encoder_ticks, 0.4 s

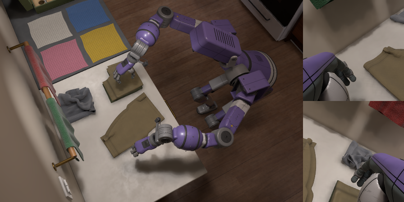R joints 147 37 -93 84 -100 72 -128, 661 -132 968, -1 10 -99, 100 0 -1, 61, tips 15 9 124, 21 84 125, 4 85 125, -12 85 122. L joints 129 42 -69 68 72 -75 26, 711 258 933, 0 -10 -99, -100 0 0, 61, tips 15 -9 125, 21 -84 126, 4 -85 126, -13 -85 122. Torso joints 245. Base. Camera 827 703 2415, -15 -41 -90, -93 36 0
3717,2471,995,3009,914,2871,589,61,15,9,124,21,84,125,4,85,125,-12,85,122,3511,2524,1260,2822,2864,1200,2349,61,15,-9,125,21,-84,126,4,-85,126,-13,-85,122,245,0,0,2048

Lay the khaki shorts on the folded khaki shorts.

3717,2472,996,3009,914,2871,589,60,15,9,124,21,85,125,4,84,125,-13,85,122,3511,2523,1260,2822,2864,1199,2349,61,15,-8,125,21,-85,126,4,-85,126,-12,-85,122,245,-7,-52,2083
